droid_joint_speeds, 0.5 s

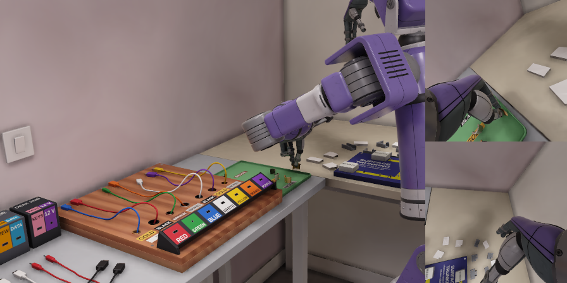R joints 134 27 -92 18 -93 106 -171, 562 -368 437, -44 18 -88, 83 -29 -47, 96, tips 15 -12 123, 21 106 124, 4 106 125, -13 107 122. L joints 76 23 -81 101 27 -83 77, 489 2 45, -5 0 -100, -100 0 5, 0, tips 15 -39 124, 17 -53 126, 6 -44 68, -10 -40 60. Torso joints 489. Base. Camera -763 1141 645, 80 -52 -29, -55 -83 -5

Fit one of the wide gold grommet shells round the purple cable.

[0.00, 0.00, 0.00, 0.00, 0.00, 0.00, 0.00, 0.00, 0.000, 0.000, 0.000, 0.000, 0.000, 0.000, 0.000, 0.000, 0.000, 0.000, 0.000, 0.000, 0.17, 0.62, 0.26, 0.49, 0.39, -0.13, -0.14, 1.00, 0.000, 0.000, 0.000, 0.000, 0.000, 0.000, 0.000, 0.000, -0.006, 0.000, -0.002, -0.004, 0.000, 0.000, 0.000, 0.000]
